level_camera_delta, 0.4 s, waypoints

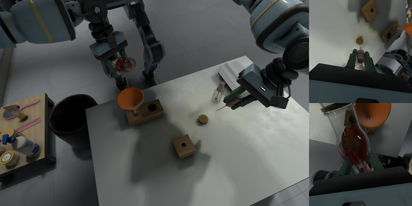R -158 418 446, 18 97 -19, -71 0 -70, 51. L 207 437 293, -50 86 6, -73 -46 51, 23. Base. Camera 565, -6 82 57, 100 8 0

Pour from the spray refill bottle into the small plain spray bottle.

R596488512474500475498 L500500500500500500490 B500500500
